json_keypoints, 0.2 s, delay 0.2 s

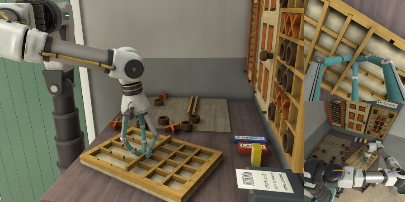R 453 -406 39, 10 4 -99, -88 48 -7, 5, tips 0 -12 199, 5 6 197, -5 6 198. Base. Camera 599 -1120 458, -15 93 -32, 99 14 -4
{"arm": {"points": [441.1, -411.0, 158.7, 464.5, -412.2, 40.3, 442.3, -400.1, 38.5], "thumb": [0.0, -11.9, 198.8], "index": [5.2, 5.7, 197.2], "middle": [-5.1, 5.7, 197.6]}, "base": [0.0, 0.0, 0.000]}

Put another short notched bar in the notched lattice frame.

{"arm": {"points": [440.1, -411.0, 164.8, 461.7, -411.3, 46.3, 444.2, -401.8, 44.8], "thumb": [0.0, -0.7, 194.7], "index": [-1.4, -0.5, 194.0], "middle": [1.3, -2.4, 194.3]}, "base": [0.1, 0.1, 0.000]}
